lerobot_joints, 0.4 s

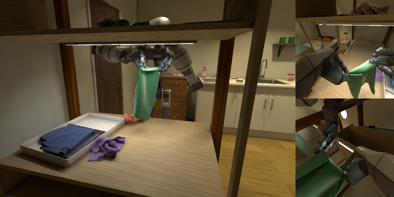R joints 106 41 -102 103 -26 -17 100, 798 53 1297, 70 44 -57, 21 63 75, 0, tips 20 45 152, 30 64 155, 6 63 155. L joints 59 25 -21 117 24 -111 74, 716 163 1276, 27 -38 -88, -81 -59 0, 1, tips 21 -45 154, 30 -67 156, 5 -66 155. Torso joints 559. Base. Camera 1846 365 1383, -93 -25 -27, -25 97 0
{"right_j1.pos": 106.2, "right_j2.pos": 40.9, "right_j3.pos": -102.5, "right_j4.pos": 103.5, "right_j5.pos": -25.5, "right_j6.pos": -17.1, "right_j7.pos": 99.8, "right_grip.pos": 0, "right_thumb_x.pos": 19.7, "right_thumb_y.pos": 45.3, "right_thumb_z.pos": 152.3, "right_index_x.pos": 30.1, "right_index_y.pos": 63.8, "right_index_z.pos": 155.2, "right_middle_x.pos": 6.5, "right_middle_y.pos": 63.0, "right_middle_z.pos": 155.0, "left_j1.pos": 59.0, "left_j2.pos": 24.5, "left_j3.pos": -21.2, "left_j4.pos": 116.6, "left_j5.pos": 23.7, "left_j6.pos": -111.4, "left_j7.pos": 74.4, "left_grip.pos": 1, "left_thumb_x.pos": 21.1, "left_thumb_y.pos": -44.7, "left_thumb_z.pos": 154.3, "left_index_x.pos": 29.8, "left_index_y.pos": -66.6, "left_index_z.pos": 155.7, "left_middle_x.pos": 4.7, "left_middle_y.pos": -66.4, "left_middle_z.pos": 155.5, "t1.pos": 558.6, "forward.pos": 0.0, "left.pos": 0.0, "turn_left.pos": 0.0}

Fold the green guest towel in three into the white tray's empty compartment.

{"right_j1.pos": 106.2, "right_j2.pos": 40.9, "right_j3.pos": -102.4, "right_j4.pos": 103.5, "right_j5.pos": -25.6, "right_j6.pos": -17.1, "right_j7.pos": 99.8, "right_grip.pos": 0, "right_thumb_x.pos": 25.0, "right_thumb_y.pos": 76.3, "right_thumb_z.pos": 139.5, "right_index_x.pos": 28.2, "right_index_y.pos": 39.0, "right_index_z.pos": 143.7, "right_middle_x.pos": 6.6, "right_middle_y.pos": 51.8, "right_middle_z.pos": 148.4, "left_j1.pos": 59.0, "left_j2.pos": 24.6, "left_j3.pos": -21.2, "left_j4.pos": 116.6, "left_j5.pos": 23.8, "left_j6.pos": -111.4, "left_j7.pos": 74.4, "left_grip.pos": 0, "left_thumb_x.pos": 26.1, "left_thumb_y.pos": -82.3, "left_thumb_z.pos": 138.5, "left_index_x.pos": 28.1, "left_index_y.pos": -41.5, "left_index_z.pos": 144.5, "left_middle_x.pos": 6.5, "left_middle_y.pos": -53.2, "left_middle_z.pos": 148.6, "t1.pos": 558.6, "forward.pos": 0.0, "left.pos": -0.1, "turn_left.pos": 0.0}
